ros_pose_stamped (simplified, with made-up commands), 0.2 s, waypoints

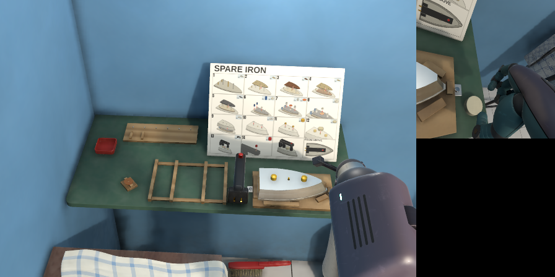R 272 -343 889, 2 -5 -100, 25 -97 5, 26, tips 16 19 106, 16 75 108, 6 44 69, -10 41 61, -22 40 55. Base. Camera -202 623 2014, 56 -48 -67, -66 -75 0
pose: {position: {x: 0.2716, y: -0.3433, z: 0.8892}, orientation: {x: 0.992, y: 0.126, z: 0.005, w: 0.024}}
gripper: {position: 0.0256}
thumb: {thumb_x: 0.0161, thumb_y: 0.0188, thumb_z: 0.1063}
index: {index_x: 0.0162, index_y: 0.0749, index_z: 0.1081}
middle: {middle_x: 0.0062, middle_y: 0.0440, middle_z: 0.0692}
ring: {ring_x: -0.0098, ring_y: 0.0408, ring_z: 0.0609}
little: {little_x: -0.0220, little_y: 0.0404, little_z: 0.0550}
base: {forward: 0.0000, left: 0.0000, turn_left: 0.000}

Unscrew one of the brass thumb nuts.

pose: {position: {x: 0.2716, y: -0.3437, z: 0.8919}, orientation: {x: 0.992, y: 0.126, z: 0.004, w: 0.024}}
gripper: {position: 0.0259}
thumb: {thumb_x: 0.0162, thumb_y: 0.0189, thumb_z: 0.1068}
index: {index_x: 0.0159, index_y: 0.0750, index_z: 0.1081}
middle: {middle_x: 0.0062, middle_y: 0.0440, middle_z: 0.0741}
ring: {ring_x: -0.0098, ring_y: 0.0407, ring_z: 0.0648}
little: {little_x: -0.0209, little_y: 0.0394, little_z: 0.0582}
